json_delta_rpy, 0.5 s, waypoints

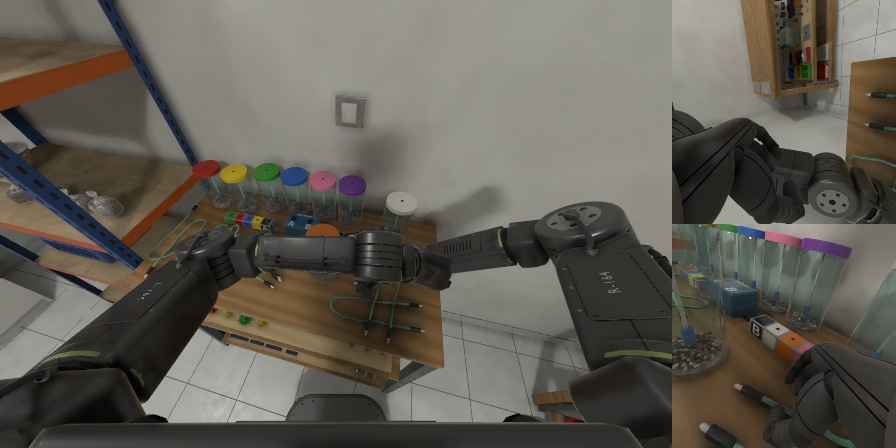R 518 -112 29, -7 47 -88, 99 15 0, 15, tips 14 20 90, 14 59 91, 5 36 63, -8 34 56, -18 33 50. L 376 -189 255, 69 -28 -67, 49 86 15, 15, tips 14 -20 90, 14 -59 91, 6 -36 62, -8 -34 55, -18 -33 50. Base. Head 0 49. Camera 133 -2 672, 66 0 -75, 0 -100 0

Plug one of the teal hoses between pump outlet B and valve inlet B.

{"right": {"position": {"x": -1.2, "y": 14.4, "z": -29.7}, "rotation": {"roll": -0.8, "pitch": -0.4, "yaw": -0.9}, "thumb": {"thumb_x": 0.0, "thumb_y": -0.1, "thumb_z": 0.0}, "index": {"index_x": -0.3, "index_y": -0.3, "index_z": 0.6}, "middle": {"middle_x": 0.0, "middle_y": 0.0, "middle_z": 0.4}, "ring": {"ring_x": 0.0, "ring_y": 0.1, "ring_z": -0.4}, "little": {"little_x": 0.7, "little_y": 0.0, "little_z": 0.1}}, "left": {"position": {"x": 0.2, "y": 0.4, "z": -0.3}, "thumb": {"thumb_x": 0.4, "thumb_y": -0.4, "thumb_z": -0.6}, "index": {"index_x": -0.1, "index_y": -0.1, "index_z": -0.2}, "middle": {"middle_x": 0.0, "middle_y": 0.0, "middle_z": 0.1}, "ring": {"ring_x": -0.1, "ring_y": -0.1, "ring_z": -0.1}, "little": {"little_x": 0.2, "little_y": -0.2, "little_z": 0.5}}, "base": {"forward": 0.0, "left": 0.1, "turn_left": 0.0}, "head": {"pan": 0.1, "tilt": 0.0}}
